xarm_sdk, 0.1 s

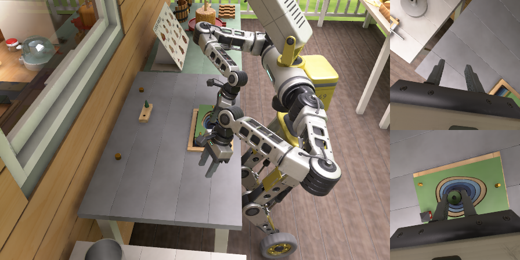R 321 -23 96, 41 -8 -91, -19 -98 0, 28. L 397 332 170, 36 11 -93, 30 -95 0, 45. Base. Camera 480 1007 956, -5 -74 -67, -100 9 -2
right.set_servo_cartesian([321.2, -23.0, 96.2, -179.9, -24.8, -10.8])
right.set_gripper_position(213)
left.set_servo_cartesian([396.5, 331.7, 169.6, 179.9, -22.2, 17.5])
left.set_gripper_position(347)
base.move(0.0, 0.0, 0.0)

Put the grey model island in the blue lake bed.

right.set_servo_cartesian([320.4, -23.4, 92.2, -179.8, -24.7, -10.8])
right.set_gripper_position(140)
left.set_servo_cartesian([396.3, 331.7, 169.7, 179.9, -22.2, 17.5])
